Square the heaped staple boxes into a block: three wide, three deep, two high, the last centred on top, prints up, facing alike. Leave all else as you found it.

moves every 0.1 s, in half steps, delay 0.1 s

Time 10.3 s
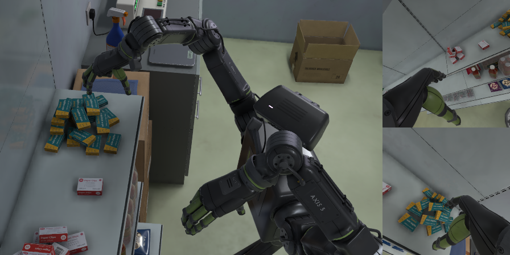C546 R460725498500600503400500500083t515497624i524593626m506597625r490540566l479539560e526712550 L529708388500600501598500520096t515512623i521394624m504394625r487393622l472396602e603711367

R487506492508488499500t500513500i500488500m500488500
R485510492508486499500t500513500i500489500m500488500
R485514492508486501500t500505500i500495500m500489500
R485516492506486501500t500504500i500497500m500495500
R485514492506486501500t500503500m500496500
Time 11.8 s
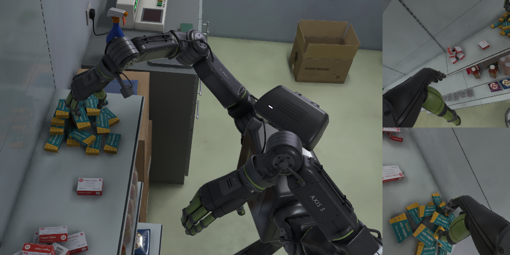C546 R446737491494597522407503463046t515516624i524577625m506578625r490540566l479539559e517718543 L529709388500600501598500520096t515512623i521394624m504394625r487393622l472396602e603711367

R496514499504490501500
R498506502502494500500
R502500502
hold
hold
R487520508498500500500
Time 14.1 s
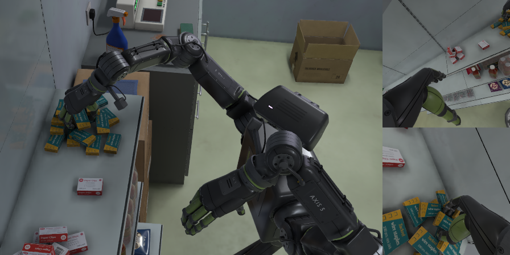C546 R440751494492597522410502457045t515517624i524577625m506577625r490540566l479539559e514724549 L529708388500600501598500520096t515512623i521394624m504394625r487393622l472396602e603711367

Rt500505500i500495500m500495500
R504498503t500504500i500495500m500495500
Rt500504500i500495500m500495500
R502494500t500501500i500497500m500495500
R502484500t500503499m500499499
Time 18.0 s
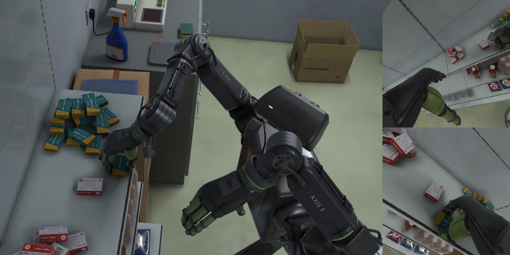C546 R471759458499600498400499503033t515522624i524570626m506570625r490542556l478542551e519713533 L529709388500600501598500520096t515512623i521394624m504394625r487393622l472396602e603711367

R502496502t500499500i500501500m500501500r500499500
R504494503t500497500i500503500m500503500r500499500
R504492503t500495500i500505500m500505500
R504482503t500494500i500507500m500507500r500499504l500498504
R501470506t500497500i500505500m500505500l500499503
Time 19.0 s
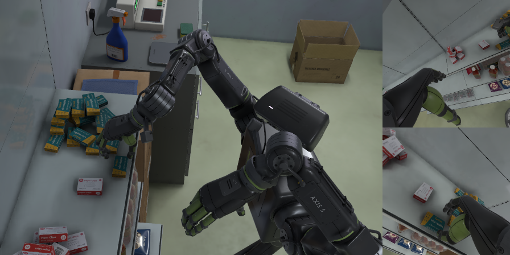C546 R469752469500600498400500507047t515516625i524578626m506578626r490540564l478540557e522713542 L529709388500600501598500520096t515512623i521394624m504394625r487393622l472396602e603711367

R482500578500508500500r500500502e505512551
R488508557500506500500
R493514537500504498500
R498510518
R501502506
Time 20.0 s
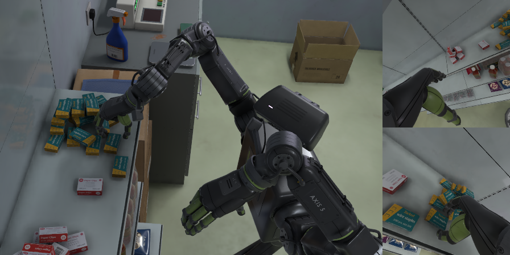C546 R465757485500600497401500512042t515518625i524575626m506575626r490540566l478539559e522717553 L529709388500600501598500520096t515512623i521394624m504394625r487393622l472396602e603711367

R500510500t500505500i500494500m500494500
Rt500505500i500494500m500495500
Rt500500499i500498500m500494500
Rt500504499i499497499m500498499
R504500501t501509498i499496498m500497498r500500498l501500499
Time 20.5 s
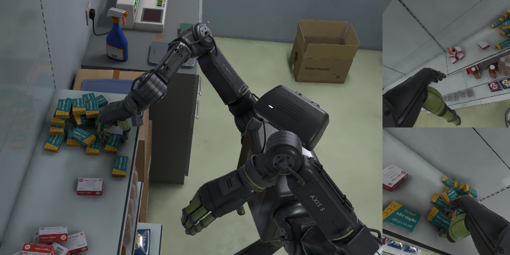C546 R464759485499600497401499513034t515520625i524570626m506569626r490540566l478539559e522717553 L529709388500600501598500520096t515512623i521394624m504394625r487393622l472396602e603710367

R504488503t501513498i499495499m500497498r500500497l501500497
R506474501
R519470494500496500500t500508499i500496500m500498500r500500497
R534474488502490502500i500495499m500497499r500500497l500500498e516486500
R538484487502488500500l500500498e516488502
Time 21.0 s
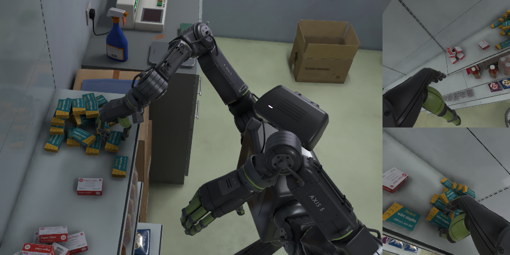C546 R467755484500600497401500510033t515522624i524570626m506570625r490540562l479540556e524716552 L528709388500600501598500520096t515512623i521394624m504394625r487393622l472396602e603711367

R532494490500490500500t501507499r500500497l500501498
R519500496
R506500501i499496499r500501498l500501498
hold
hold
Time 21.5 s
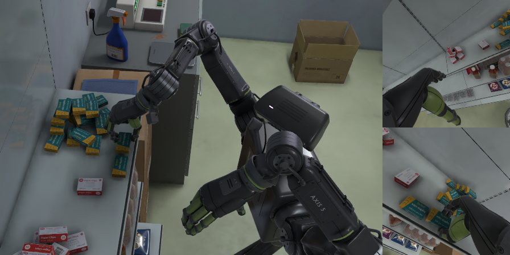C546 R472754481499600498400499505033t515521624i524569626m506569625r490541559l478541553e525715553 L529708388500600501598500520096t515512623i521394624m504394625r487393622l472396602e603711367

R502512500494500499500r500501499
R502526500490498501500
R500524502
R500514502
hold
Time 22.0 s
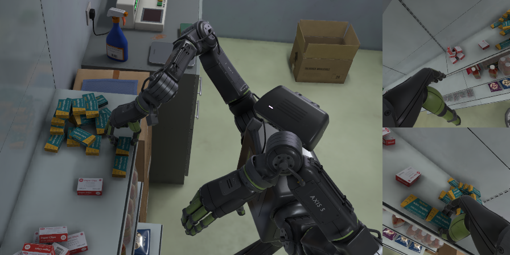C546 R472758481499600493400499504033t515521624i524569626m506569625r490542558l478541553e524717555 L529709388500600501598500520096t515512623i521394624m504394625r487393622l472396602e603711367

hold
R504498501
hold
Rt501506499i500497499m500498499
Rt500502500i500499500m500499500
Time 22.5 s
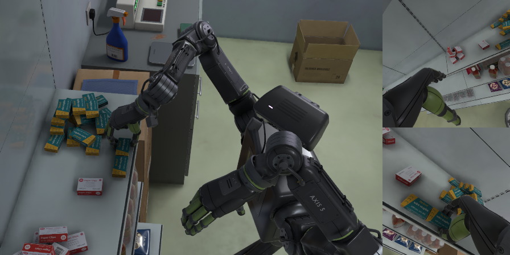C546 R472759481499600493400499504033t515521624i524569626m506570625r490542558l478541553e524717555 L529709388500600501598500520096t515512623i521394624m504394625r487393622l472396602e603711367

R502496502t500499500i500501500m500501500
Rt500497500i500503500m500503500
R504494503t500495500i500505500m500505500
R504482503t500494500i500508500m500507500r500500502l500500502
R502468502500498500500t500497500i500505500m500505500
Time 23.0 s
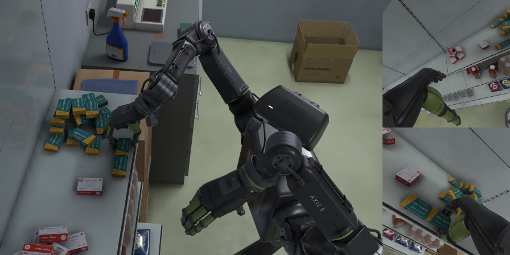C546 R472757481499600494400500504043t515516625i524575626m506575625r490542558l478541553e524717555 L529709388500600501598500520096t515512623i521394624m504394625r487393622l472396602e603711367

R494466501500486502500r500499506l501498505
R484472502500472502500t500501500
R473482505500464500500r500499505l500499504e490516513
R467488506502464500500l500500502
R463490505502464502500
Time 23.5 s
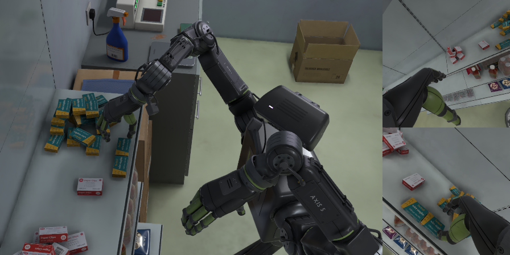C546 R467751481500600494401499483047t515516625i524577626m506577625r490540565l479539558e523719557 L529708388500600501598500520096t515512623i521394624m504394625r487393622l472396602e603711367

R465492503500464502500
R465492503500464502500l500500501
R465492503502464502500
R465494503502462502500
R465494503500462502500
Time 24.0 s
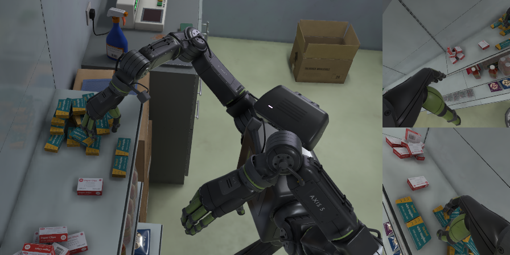C546 R456749482500600496415498448046t515516625i524577626m506577625r490540566l478539560e516727557 L529708388500600501598500520096t515512623i521394624m504394625r487393622l472396602e603711367

R465494503500464500500
R466494502502464500500
R466496502502464502500e478514471
R467498504502464502500e478512469
R471504504502464502500
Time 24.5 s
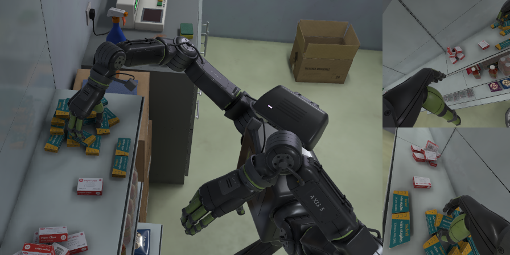C546 R446749483501600497437498423046t515516625i524577626m506577625r490540566l478539560e509732551 L529709388500600501598500520096t515512623i521394624m504394625r487393622l472396602e603711367

R476510501500466502500
R486510502500480502500
hold
hold
hold
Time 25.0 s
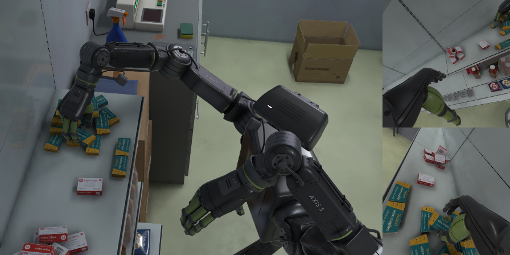C546 R442751483500600497450497414046t515516625i524577626m506577625r490540566l478539560e506735547 L529709388500600501598500520096t515512623i521394624m504394625r487393622l472396602e603711367

R504498503500500500500
R502502502t500505500i500494500m500495500
R500516502502500498500
R500528502t500505500i500494500m500495500
R502522502t500505500i500494500m500495500
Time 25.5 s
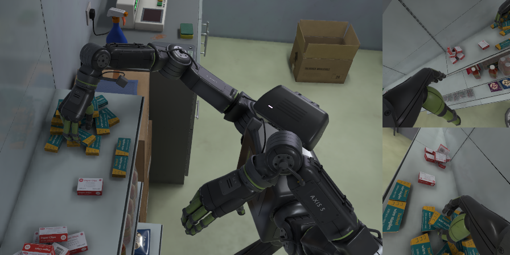C546 R442754483501600498450499414037t515520625i524572626m506573625r490540566l478539560e506736548 L529709388500600501598500520096t515512623i521394624m504394625r487393622l472396602e603711367

R504510503t500505500i500494500m500495500
R504500503t500500499i500499500m500495500
Rt501504499i499497499m500499499
Rt501509498i499495499m500498499r500500498l501500498
R502498502t501513498i499495499m500498499r500500497
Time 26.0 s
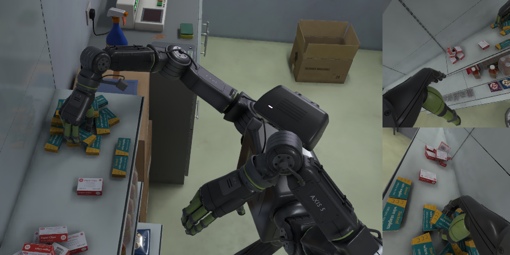C546 R442755483501600498450499414034t515521624i524569626m506570625r490540565l479539559e506737549 L529708388500600501598500520096t515512623i521394624m504394625r487393622l472396602e603711367

R502486502t501512498m500497499l501501497
R504472501500502500500i499494499m500496499r500500497l501500497
R516468504500516500500t501510498r500500497
R527472512500530500500r500500497l500500498e525474525
R536480517500536500500e532472536
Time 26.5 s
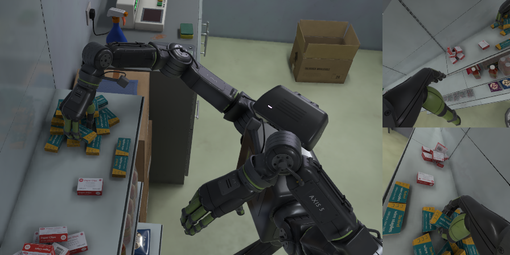C546 R444750484501600498440499420032t515522624i524570626m507570625r491540561l479539555e508733551 L528709388500600501598500520096t515512623i521394624m504394625r487393622l472396602e603711367

R542488520500536500500r500500497l500500498
R542494520500536500500
R540496519500536500500l500501498
R540498517500538500500r499501498l500501498
R542496518500538500500
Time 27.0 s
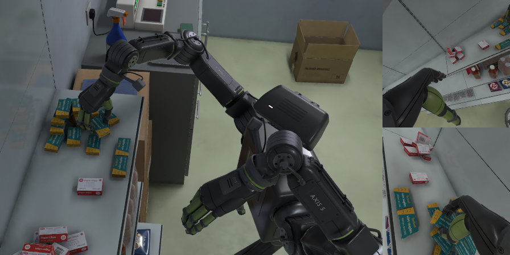C546 R455749489500600498417499445032t515522624i524570626m507570625r490540558l479540552e517728561 L529708388500600501598500520096t515512623i521394624m504394625r487393622l472396602e603711367

R544496518500536500500e532478520
R544496518500536500500r500502499l500501499e532476516
R544498518500536500500
R542500518500536500500
R540504517500538500500
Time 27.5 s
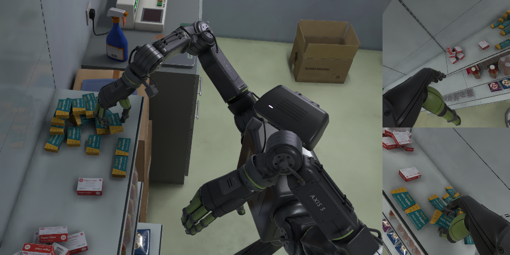C546 R466749493499600497403499476032t515522624i524570626m507570625r490542556l478541551e525723565 L529708388500600501598500520096t515512623i521394624m504394625r487393622l472396602e603710367

R538510517500536498500
R530520514500534498500
R519526509500532500500
R510516503500520500500
hold
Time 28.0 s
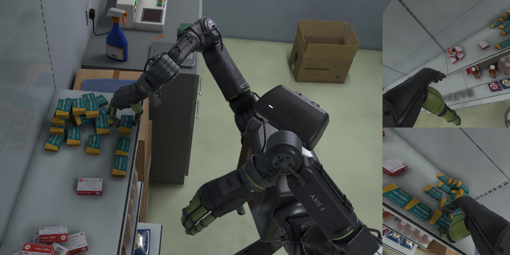C546 R472754496499600497400499504032t515522624i524570626m507570625r490542556l478541551e528721566 L529708388500600501598500520096t515512623i521394624m504394625r487393622l472396602e603710367

hold
hold
R504514499500500502500e504498501
R504526497498502502500
R504522497498502502500
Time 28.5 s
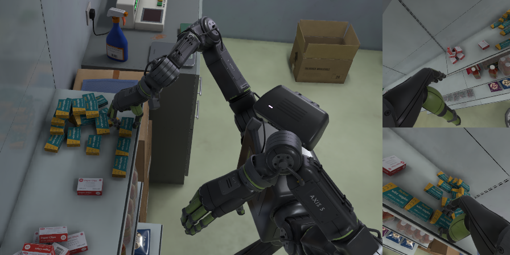C546 R473757495499600497400499505032t515522624i524570626m507570625r490542556l478541551e528721566 L529709388500600501598500520096t515512623i521394624m504394625r487393622l472396602e603711367

R502512500
R502506500
hold
hold
R504498501t500507499i500495499m499497499
R504496501t500502500i500498500m500499500
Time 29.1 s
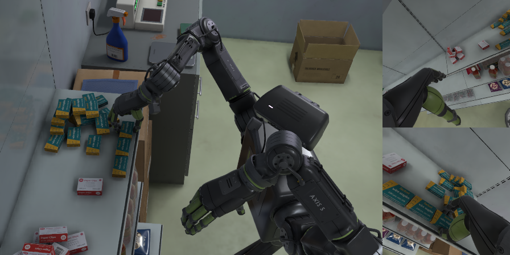C546 R473759495498600496400498506032t515522624i524570626m506570625r490542556l478541551e528721566 L529708388500600501598500520096t515512623i521394624m504394625r487393622l472396602e603711367

Rt500499500i500501500m500501500
R502494502t500497500i500504500m500503500
R504482503t500495500i500505500m500505500
R502468500t500494500i500508500m500506500r500500503l500500503
R489458491t500497500i500505499r500499504l500499503
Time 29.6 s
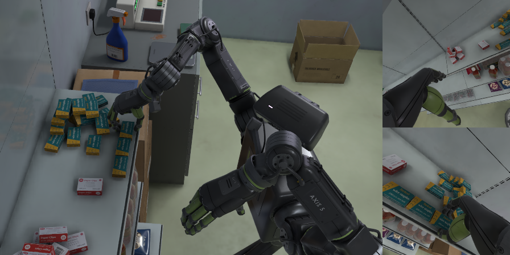C546 R473755495498600496400498505043t514517624i524575626m506575625r490542557l478541552e528720565 L529708388500600501598500520096t515512623i521394624m504394625r487393622l472396602e603711367

R474458480502498500500r500498507l501498506
R452474463502494498500r500499504
R434492451500494498500r500500504l500500503e466492437
R428506448500496500500r500500502l500500502e464496435
R436510453500496502500i500499500r500500502l500500502e465504441
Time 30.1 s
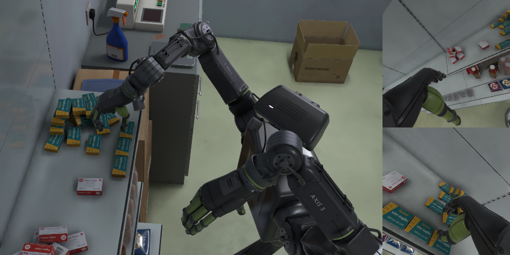C546 R459750485500600497400500502047t514516624i524578625m506578625r490541564l478540558e521718552 L529709388500600501598500520096t515512623i521394624m504394625r487393622l472396602e603710367

R452516465500496502500r500500502
R470518480500496500500r500500502
R489510492r500499501
R500502500500500502500
hold
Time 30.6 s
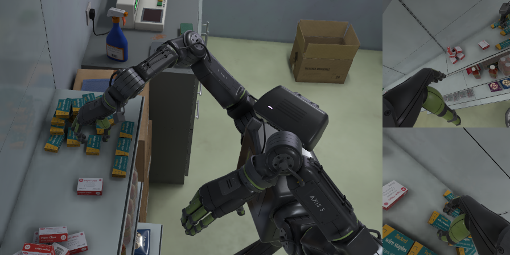C546 R451754479500600498400500499046t514516624i524577625m506578625r490540566l478539559e516720545 L529708388500600501598500520096t515512623i521394624m504394625r487393622l472396602e603711367

hold
R500518502t501505500i500496500m500495500
R500536500
R500530502t500505500i500496500m500495500
Rt500504500i500496500m500495500
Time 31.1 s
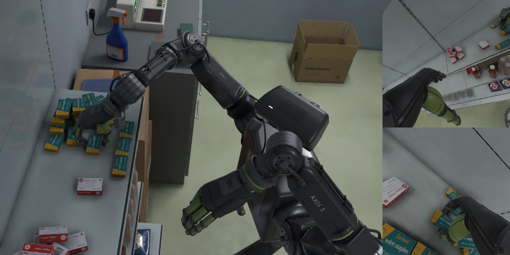C546 R451759479499600498400499499038t515520624i524573625m506573625r490540566l478539559e515721546 L529709388500600501598500520096t515512623i521394624m504394625r487393622l472396602e603711367

Rt500504500i500496500m500495500
R502502502500500500500t500504500i500496500
R502502502t500502499i499500500m500499499
R502500502t500507499i499499500m500498499r500500499
R502488502t501511498i499497500m500496499r500500497l501500497
R500474500i500496499
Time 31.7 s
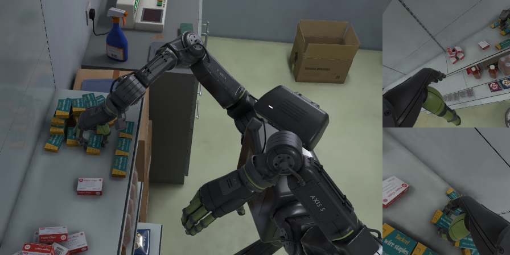C546 R451759479499600498400499499034t515522624i523571625m507571625r490540565l478539559e515721546 L529709388500600501598500520096t515512623i521394624m504394625r487393622l472396602e603711367

R490464481500502500500t501510498i500494499m500494499r500500497
R479464459500504500500t500510498r500500497l501500498e494486439
R466476439500506500500m499494498l500500498e487494416
R461488430500506502500r500500497l500500498e482506405
R468504439500504500500e484514423
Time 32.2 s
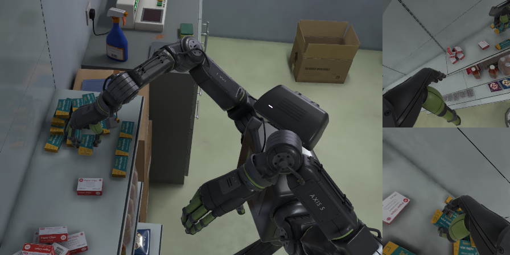C546 R444752469500600498400500503032t515523624i524571625m506570626r490540561l479540555e512720529 L529708388500600501598500520096t515512623i521394624m504394625r487393622l472396602e603711367

R479512461r500501497l500501498
R490508487498502502500
R500502502
Rr499501498l500501498
hold
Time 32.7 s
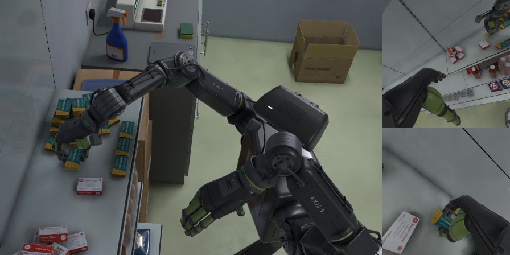C546 R440754462499600497400500505032t515523624i524570625m506570625r490541558l479541553e511722523 L529709388500600501598500520096t515512623i521394624m504394625r487393622l472396602e603710367

R502500500
R502512498500498502500r500502499
R502524498499498504500
R504522503
R503514504
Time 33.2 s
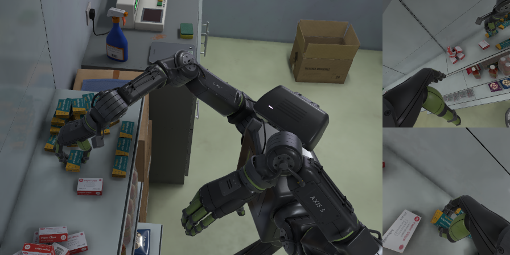C546 R440758461498600497400498504032t515523624i524570625m506570625r490543556l478541551e510722524 L529709388500600501598500520096t515512623i521394624m504394625r487393622l472396602e603710367

hold
hold
R502498502
hold
hold
